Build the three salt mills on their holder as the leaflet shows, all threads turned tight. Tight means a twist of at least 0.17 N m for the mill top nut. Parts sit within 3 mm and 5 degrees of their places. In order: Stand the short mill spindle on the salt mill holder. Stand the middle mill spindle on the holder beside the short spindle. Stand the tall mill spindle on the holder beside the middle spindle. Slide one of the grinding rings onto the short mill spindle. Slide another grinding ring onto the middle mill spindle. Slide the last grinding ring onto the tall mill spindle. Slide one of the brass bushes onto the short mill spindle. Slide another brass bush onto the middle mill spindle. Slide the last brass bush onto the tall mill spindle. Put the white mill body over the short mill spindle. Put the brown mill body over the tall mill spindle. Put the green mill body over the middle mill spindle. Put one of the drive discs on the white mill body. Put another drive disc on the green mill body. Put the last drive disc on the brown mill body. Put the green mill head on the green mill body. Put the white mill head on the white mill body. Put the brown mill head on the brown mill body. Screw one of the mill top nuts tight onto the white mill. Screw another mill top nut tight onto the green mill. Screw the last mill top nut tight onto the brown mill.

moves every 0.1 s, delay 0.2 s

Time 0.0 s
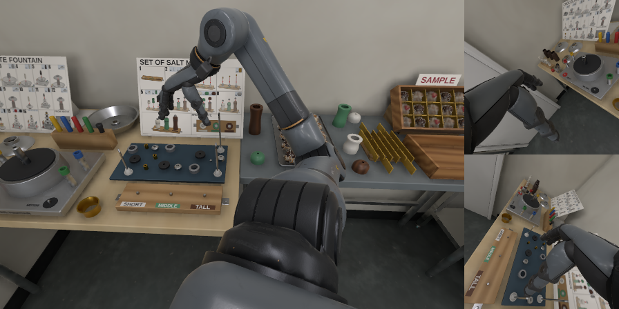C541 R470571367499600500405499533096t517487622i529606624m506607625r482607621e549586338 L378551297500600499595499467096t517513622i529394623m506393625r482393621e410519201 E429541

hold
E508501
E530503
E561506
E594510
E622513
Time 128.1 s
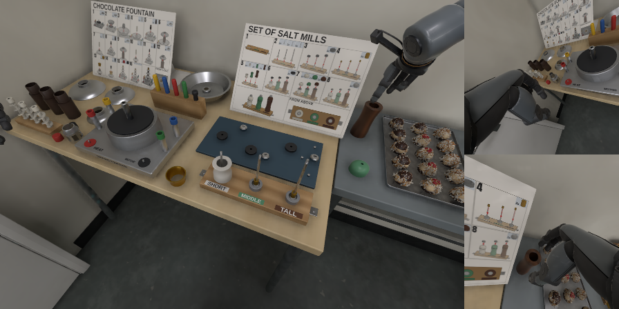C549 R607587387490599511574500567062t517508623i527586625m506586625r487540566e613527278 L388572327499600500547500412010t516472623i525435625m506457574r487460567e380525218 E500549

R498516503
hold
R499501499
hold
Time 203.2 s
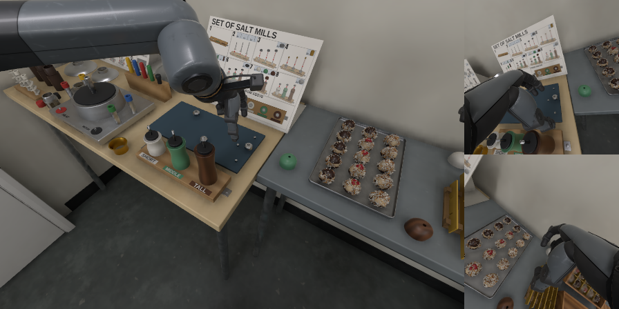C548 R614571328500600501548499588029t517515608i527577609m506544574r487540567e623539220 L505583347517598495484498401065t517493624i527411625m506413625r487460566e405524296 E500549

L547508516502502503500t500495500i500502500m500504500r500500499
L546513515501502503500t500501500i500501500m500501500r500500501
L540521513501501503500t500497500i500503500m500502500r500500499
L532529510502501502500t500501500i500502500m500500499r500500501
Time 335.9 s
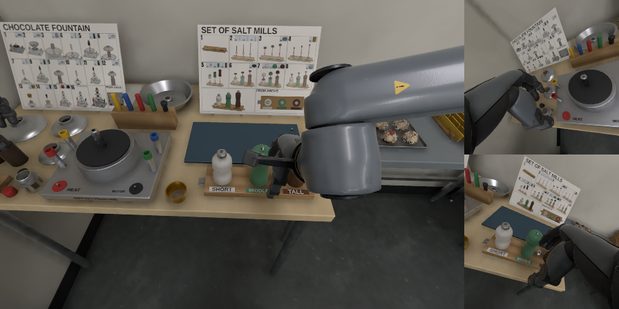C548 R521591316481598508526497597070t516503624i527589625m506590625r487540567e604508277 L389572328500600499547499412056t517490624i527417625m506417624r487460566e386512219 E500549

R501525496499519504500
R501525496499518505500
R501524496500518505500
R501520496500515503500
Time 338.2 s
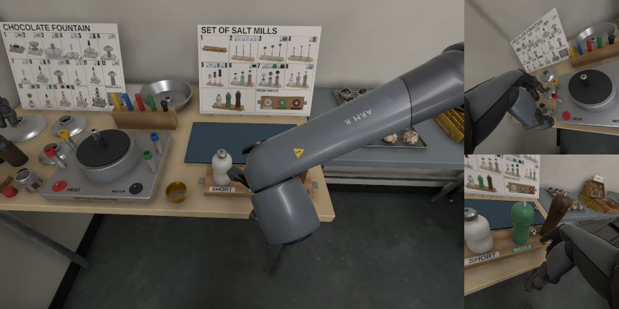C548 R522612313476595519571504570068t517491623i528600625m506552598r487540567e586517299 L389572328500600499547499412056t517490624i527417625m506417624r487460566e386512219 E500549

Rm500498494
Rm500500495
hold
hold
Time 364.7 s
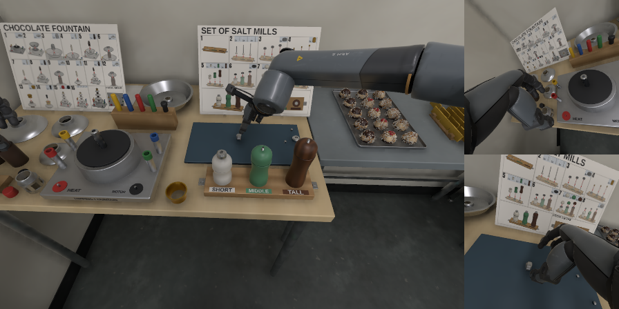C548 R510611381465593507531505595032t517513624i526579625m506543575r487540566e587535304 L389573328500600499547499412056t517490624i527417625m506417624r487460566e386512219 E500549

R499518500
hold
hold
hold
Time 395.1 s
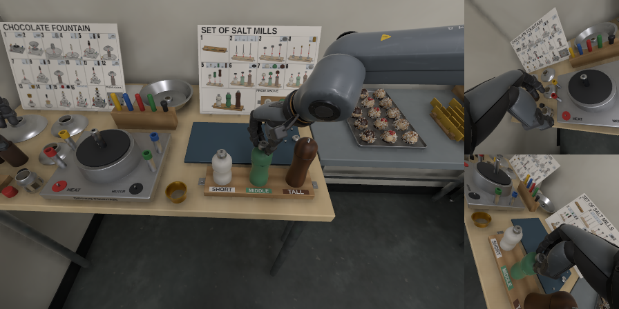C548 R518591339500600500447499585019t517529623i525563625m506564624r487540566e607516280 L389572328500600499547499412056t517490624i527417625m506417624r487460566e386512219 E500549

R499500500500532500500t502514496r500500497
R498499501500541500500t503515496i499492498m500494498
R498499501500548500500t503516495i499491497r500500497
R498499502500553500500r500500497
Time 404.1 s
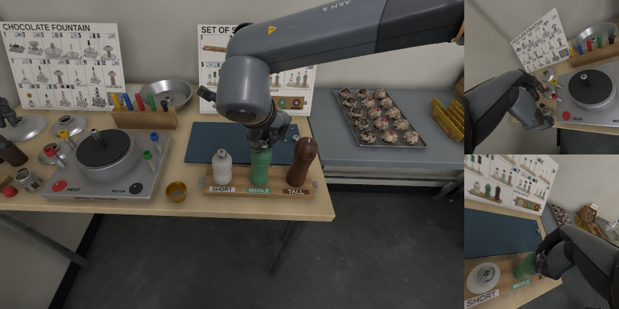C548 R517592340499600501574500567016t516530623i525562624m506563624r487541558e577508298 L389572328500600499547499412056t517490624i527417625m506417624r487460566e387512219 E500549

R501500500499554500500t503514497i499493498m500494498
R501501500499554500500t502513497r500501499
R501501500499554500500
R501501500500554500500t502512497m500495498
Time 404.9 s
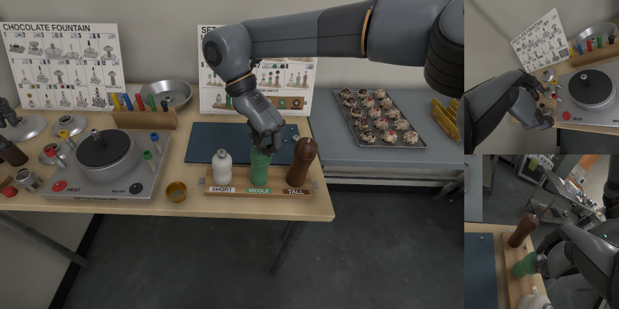C548 R518592340500600501563501422017t516529624i525562624m506563624r486543556e566523308 L389572328500600499547499412056t517490624i527417625m506417624r487460566e387512219 E500549

R502501499500554501500t502511497
R501501499500554501500t503513496i499493498m500494498e539500485
R501501499500554501500t503515496i499492498
R501501500500554501500
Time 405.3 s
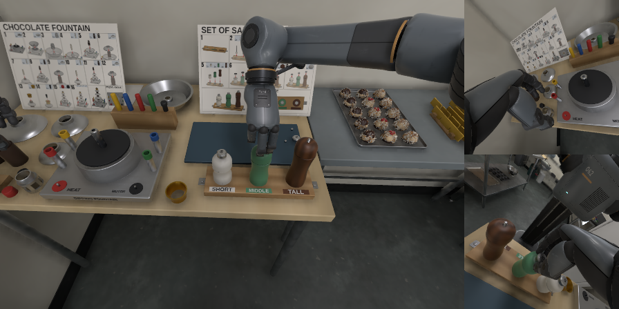C548 R518592339500600501487501401017t516529623i525562624m506563624r486543556e578528306 L389572328500600499547499412056t517490624i527417625m506417624r487460566e387512219 E500549

R500501500500554502500m500493498
R500501499500554502500e538490468
R500501499500554501500
R500501500500554501500
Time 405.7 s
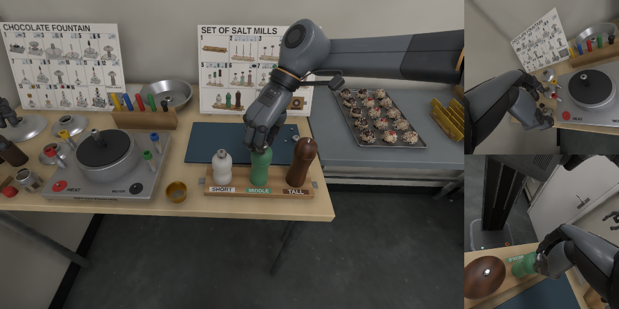C548 R518592339501600501420501441017t517530623i525562624m506563624r486543556e595526297 L389572328500600499547499412056t517490624i527417625m506417624r487460566e386512219 E500549

R499501500500554501500t502513497i499493498m500495498
R499500500501544501500t502512497
R499500500501522501500
R500500500500506501500t502512497
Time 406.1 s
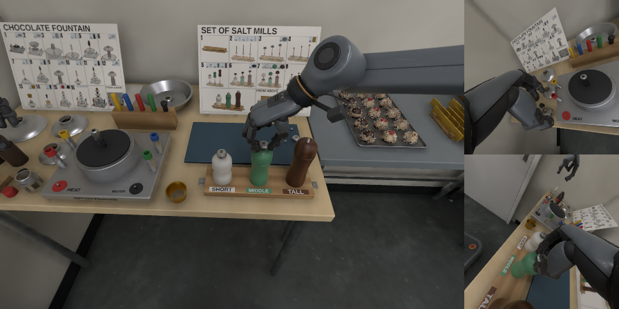C548 R518592339500600500402500517017t517529623i525562624m506563624r486543556e606519284 L389572328500600499547499412056t517490624i527417625m506417624r487460566e386512219 E500549

Rt502511497i499494498m500496498
hold
hold
Rt501505499i500497499m500498499 L500500500
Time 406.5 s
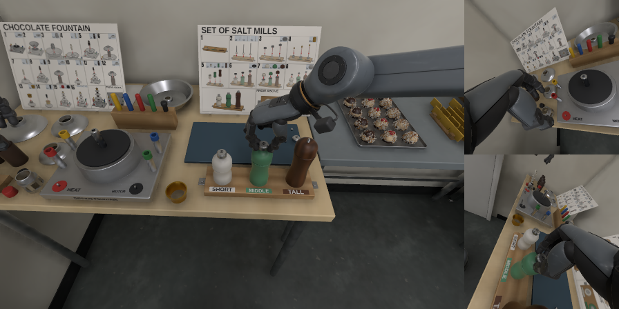C548 R518592339499600500407499537017t517529623i525562624m506563624r486543556e607516280 L389572328500600499547499412056t517490624i527417625m506417624r487460566e387512219 E500549

Rt500499500i500499500m500499500
Ri500501500m500501500
R501500500500496500500t500499500i500502500m500502500
R501500500500478499500t500498500i500502500m500503500
R501501501500458499500t500497500i500503500m500503500e493519521
R501501502500448500500t500495500i501506500m500505500r500499504
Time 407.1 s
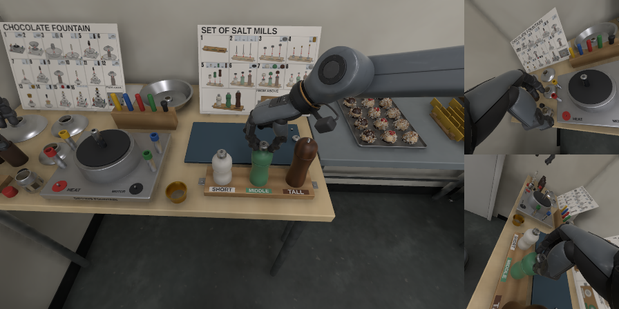C548 R518592339499600500406499534021t516527624i525564625m506564624r486543556e607516281 L389572328500600499547499412056t517490624i527417625m506417624r487460566e387512219 E500549

R499500502500446501500t500497500r500499505
R499500501500447500500r500499505
R499500500500447500500r500499506 L499500499
R499500500500446499500r500499505e459505528
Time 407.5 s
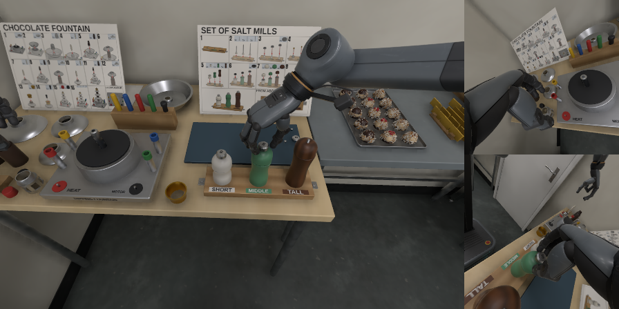C548 R518592339499600501406500465030t516523624i526569625m506569624r487542559e601525292 L389572328500600499547499412056t517490624i527417625m506417624r487460566e386512219 E500549

R500500501501446499500r500499504
R499499501501446499500
R500500500501446498500r500500501
R500500501501447498500r500500501 L501499500
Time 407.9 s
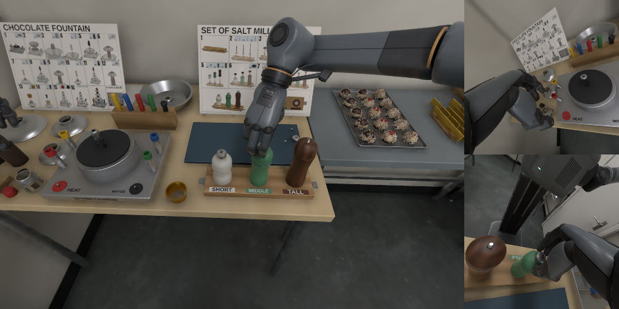C548 R518592339498600501461500408032t516523624i526571625m506570624r487540565e585528304 L389572328500600499547499412056t517490624i527417625m506417624r487460566e386512219 E500549

R499499501501447499500e469489505
R499499500501446499500e471478500
R499499500502446499500e474468494
R499499500502446498500e481468491
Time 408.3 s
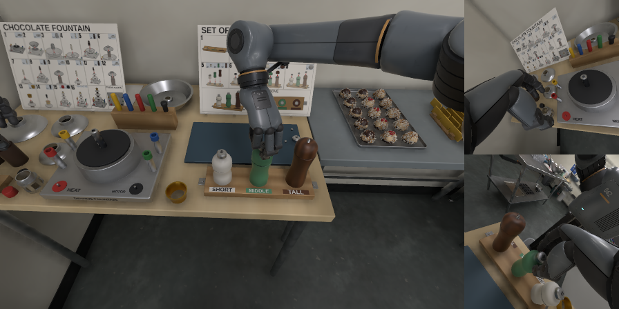C548 R518592340498600500539501408032t516523624i526571625m506570624r487540567e570526308 L390572328500600499547499412056t517490624i527417625m506417624r487460566e387512219 E500549

R499499500501446499500
R500499501501446499500
R501499501501447500500e509479487
R500499500501447500500 L501500500
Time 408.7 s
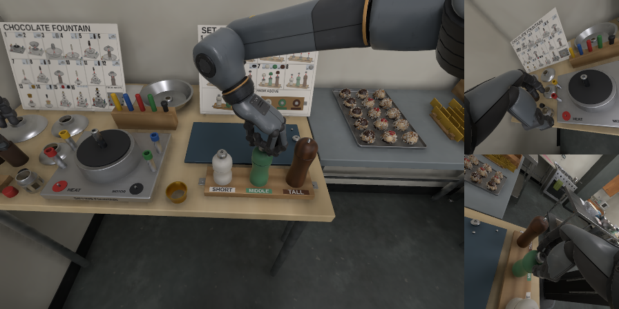C548 R518592340499600500594501465032t516523624i526571625m506570624r487540567e563515305 L390572328500600499547499412056t517490624i527417625m506417624r487460566e387512219 E500549

R499499498501447500500
R499499498501447500500
R500499499501447500500
R500499499501447500500
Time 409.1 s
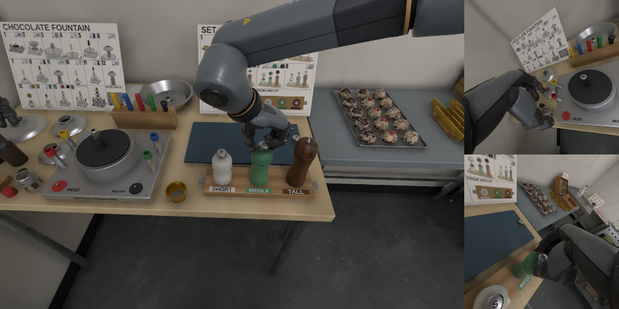C548 R518592340499600500590501544032t516523624i526571625m506570624r487540567e570507299 L390572328500600499547499412056t517490624i527417625m506417624r487460566e387512219 E500549

R500500499500447500500
R501500499500447500500
R501500499500448500500
R502500499500453501500
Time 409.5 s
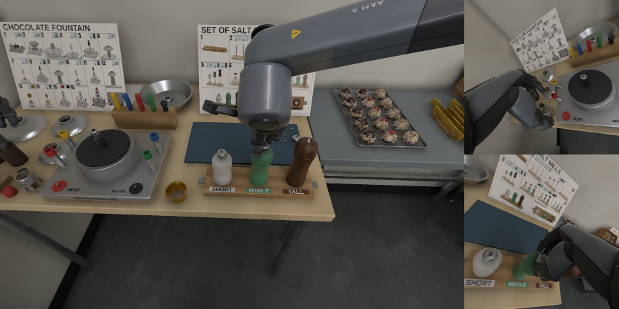C548 R517592339500600500530500595032t516523624i526571625m506570624r487540567e587506291 L390572328500600499547499412056t517490624i527417625m506417624r487460566e386512219 E500549

R502501499500458501500 L499500500
R501501501500467501500e520514488 L499500500
R501500502500483501500
hold
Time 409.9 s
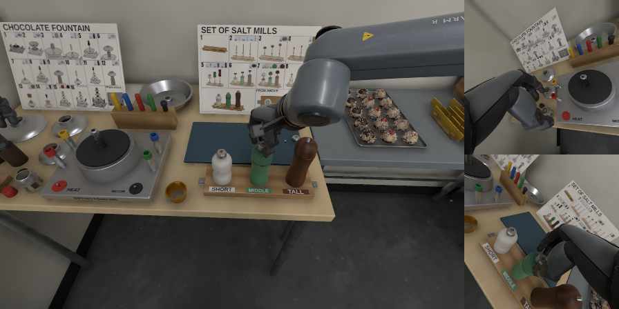C548 R517592338500600500459500591032t516523624i526571625m506570624r487540567e604513282 L389572328500600499547499412056t517490624i527417625m506417624r487460566e386512219 E500549

R500500500499500501500
hold
hold
Rt500505500i500496500m500496500 L503501501501494495500
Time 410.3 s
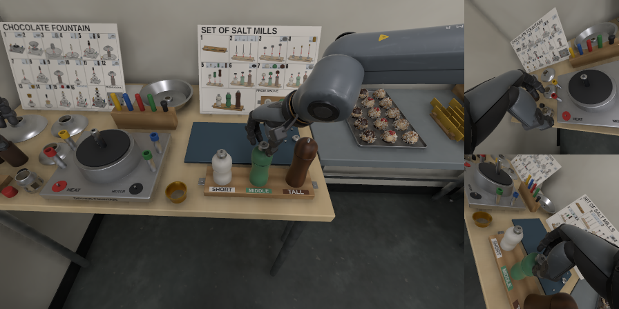C548 R517592339500600501445499584032t516523624i526571625m506570624r487540567e606515280 L389572328500600499547499412056t517490624i527417625m506417624r487460566e387512219 E500549

R501501500i500495500 L505502503502489490500
Rt500505500i500495500m500496500 L505502504502487488500
R500500499500501500500t500504500i500495500m500496500 L504501504501486487500
Rt500499500i500496500m500496500 L504501504501486487500
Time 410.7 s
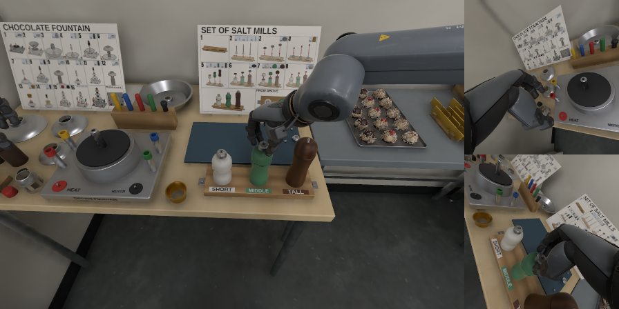C548 R518592339499600500446499584026t516526624i525568625m506568624r487540567e606515280 L391573328507600501554497416056t517490624i527417625m506417624r487460566e386512220 E500549

Rt501502500i500499500m500499500 L504502504501487488500
Rt502511497i500496498m500497498r500500498 L504502504501487489500
R500500500500503500500t502521494i499492497m500493497r500500497 L504501504501486489500
R500500500499517500500t502520493i499491497m500492497 L504500504501487489500
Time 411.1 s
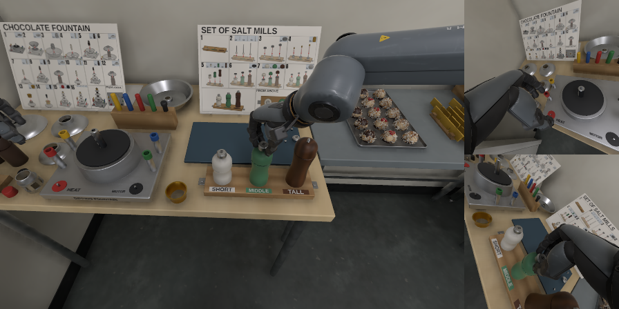C548 R518592338499600500446499584021t516527624i525564625m506564624r487540567e606515280 L393573330525597506568486428056t517490624i527417625m506417624r487460566e385513222 E500549

R499500501499532500500t502519494i499490497m500491497r500500497 L503501503500489491500
R498500501500541500500r500500497 L502502503500489491500
R498499501500548499500r500500497 L501501503500488490500
R498500502500553499500t503517495r500500497 L502501504500487489500
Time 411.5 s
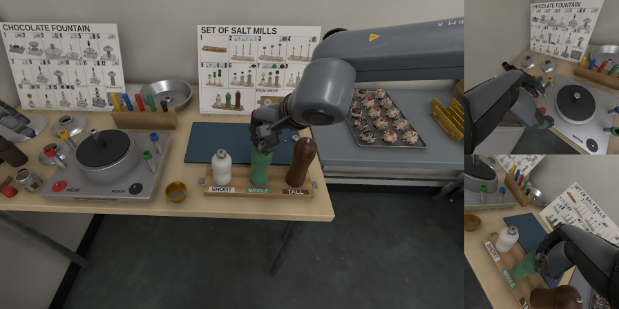C548 R517592339499600499469500595016t516531623i525563624m506564624r487540564e602512282 L395573332538592513578476442056t517490624i527417625m506417624r487460566e384513224 E500549

R498500502500554499500t503516495i499491498m500492497r500500497 L503501505500486489500
R499500501500554499500i499492498e453496525 L503502504499486489500
R501500501500554499500t502515496m500493498r500501498 L503501504499486489500
R501500501499554499500t502514496i499493498 L502501504499486490500
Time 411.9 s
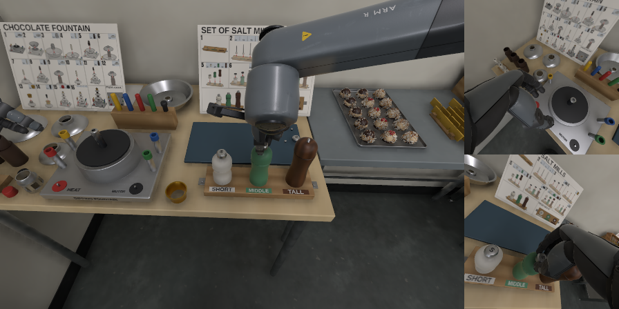C548 R517592339498600500542501591016t516530623i525563624m506563624r487540560e586508293 L397574334549585521583463459056t517490624i527417625m506417624r487460566e384514225 E500549

R501500500499554500500t502513496m500494498r500501499e468512517 L503501504499486490500
R501500500499554500500i500494498r500501499 L503501504498487490500
R501501500499554500500t503512497m500495498r500501499 L502501504498487490500
R500501500499554500500t503511497r500501499 L502501504498486490500
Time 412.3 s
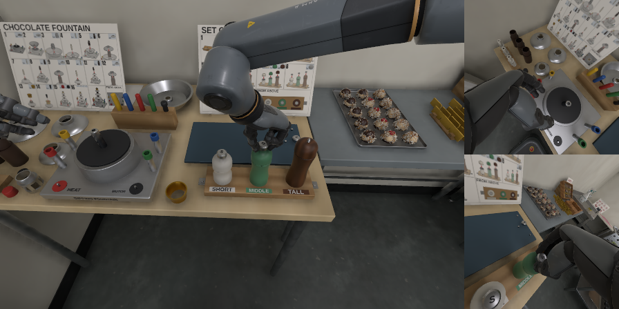C548 R518592339499600501595501532017t516530623i525562624m506563624r487541558e570511302 L398574336556577531583449478056t517490624i527417625m506417624r487460566e383515227 E500549

R501500500499554500500r500501499 L502501503498486490500
R501501500499554500500t502512497 L502501503497486490500
R501501500499554500500 L502502503497486491500
R502501500500553501500 L502502503497486491500
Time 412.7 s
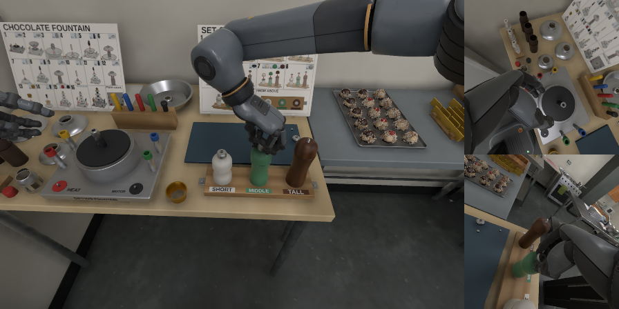C548 R518592339499600501588501453017t517530623i525563624m506563624r486543557e565519307 L399574338559569541577436496056t517490624i527417625m506417624r487460566e382516229 E500549

R502501500500553501500 L502502503497486491500
R501501500500554501500 L501502502496486491500
R501501500500554501500e533504491 L501502502496486491500
R501501500499554501500 L502502503496486491500
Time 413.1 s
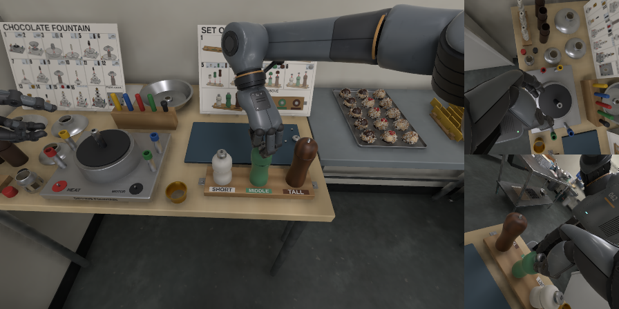C548 R518592339500600501528501404017t516530623i525563624m506563624r486543556e571526308 L400575340559563551566426515056t517490624i527417625m506417624r487460566e381517231 E500549

R501501500499554501500 L501502502496486492500
R501501499500554501500 L501502502496486492500
R501501499500554501500e540490471 L502502502495487492500
R500501500500554501500 L502503502495487492500
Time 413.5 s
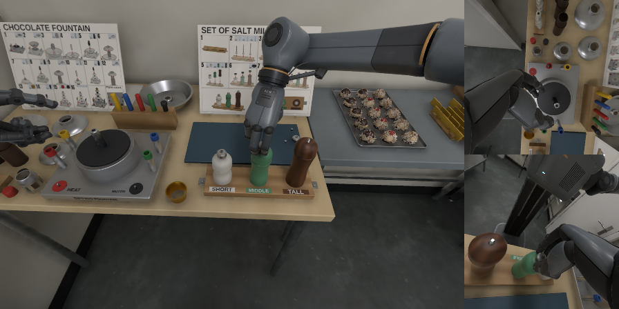C548 R518592339500600500449500414017t516530623i525563624m506563624r486543556e586527302 L400576341555559559551420533056t517490624i527417625m506417624r487460566e380519233 E500549

R500501500501554500500 L501503501495486492500
R500501500501553500500 L501503501494486492500
R500500500501553501500 L501503501494486492500
R499500500501544502500 L501503502494486493500
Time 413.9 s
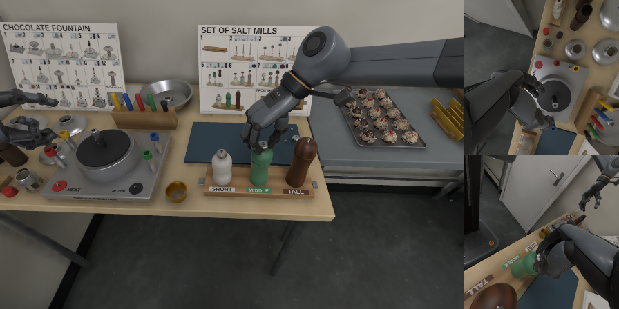C548 R518592339501600500403500478017t516530623i525563624m506563624r486543556e602522290 L400576342549558566532418548056t517490624i527417625m506417624r487460566e379520236 E500549

R499500500500522502500 L502503501494487493500
R500500500500506501500 L502503501494487493500
L502503501494487493500
L502503500493487493500
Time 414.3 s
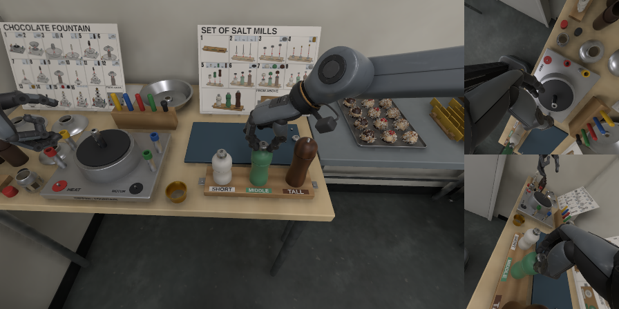C548 R518592339499600500407499536017t516530623i525563624m506563624r486543556e606515281 L401578343541559570512421560056t517490624i527417625m506417624r487460566e378522238 E500549

L502503499493487493500
L503503500493487494500
L503503500492487494500
L502502500494489495500
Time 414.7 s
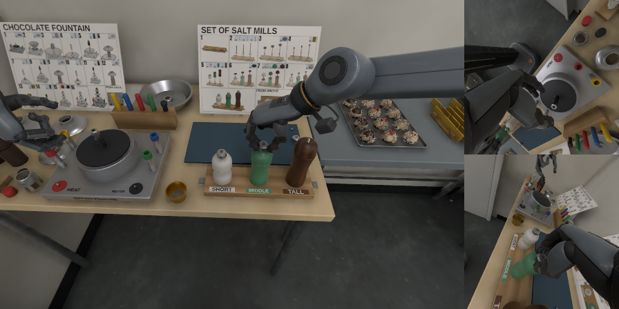C548 R518592339499600500407499537017t516530623i525563624m506563624r486543556e606515280 L401579343533562571491427568056t517490624i527417625m506417624r487460566e377524240 E500549

L501501500
L501500499499499499500
R499500500 L500500499
L499500500500500500500
